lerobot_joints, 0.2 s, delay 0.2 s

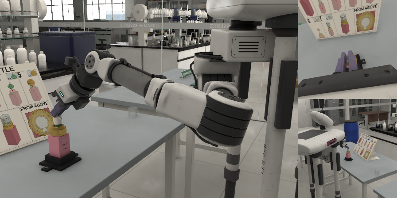R joints -84 92 75 132 -85 -56 159, 709 29 164, 64 -37 -68, -52 -85 -2, 8. Torso joints 591. Base. Camera 469 915 428, -3 -97 -25, -100 3 0
{"j1.pos": -84.2, "j2.pos": 91.8, "j3.pos": 74.6, "j4.pos": 131.6, "j5.pos": -85.2, "j6.pos": -55.6, "j7.pos": 159.3, "grip.pos": 7, "t1.pos": 591.4, "forward.pos": 0.0, "left.pos": 0.0, "turn_left.pos": 0.0}

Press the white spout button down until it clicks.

{"j1.pos": -83.2, "j2.pos": 91.4, "j3.pos": 77.2, "j4.pos": 131.1, "j5.pos": -84.0, "j6.pos": -56.0, "j7.pos": 159.1, "grip.pos": 8, "t1.pos": 590.1, "forward.pos": 0.0, "left.pos": 0.0, "turn_left.pos": 0.0}
